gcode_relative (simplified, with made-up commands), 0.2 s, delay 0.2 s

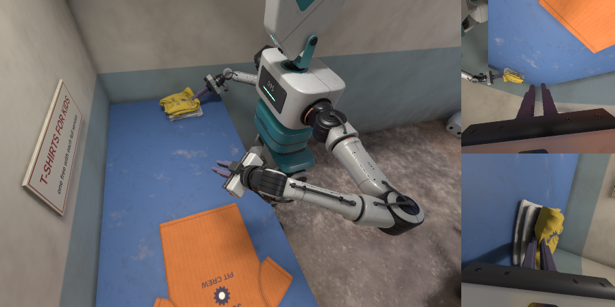R 350 -493 60, 86 10 -50, 50 5 86, 9. L 416 203 271, 29 -75 -59, 76 56 -34, 16. Base. Camera 564 619 858, -27 -60 -76, -94 33 8

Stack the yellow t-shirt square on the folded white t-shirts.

T1 G91 G1 X0.8 Y0.2 Z1.3 A0.0 B0.0 C0.0 S26.4
